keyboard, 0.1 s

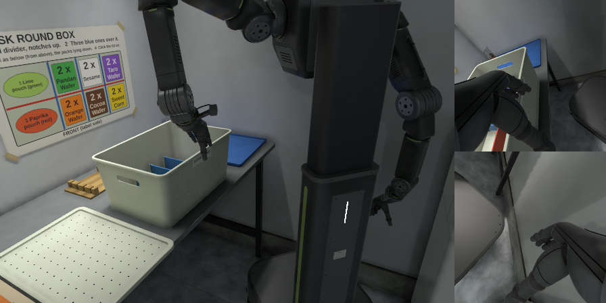R 571 745 988, 6 98 -20, -27 21 94, 81, tips 13 -10 103, 18 89 104, 3 90 105, -11 90 102, -24 88 86. L -69 346 792, 21 98 -1, -5 0 -100, 81, tips 12 10 103, 17 -85 105, 3 -89 106, -11 -90 102, -23 -88 86. Base. Camera 1317, -1 41 91, 100 3 0

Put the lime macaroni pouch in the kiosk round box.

L> a8 r5 w21 q2 x19 thumb 0 -4 0 index 0 4 0 middle 0 4 0 ring 0 4 0 little 0 3 1
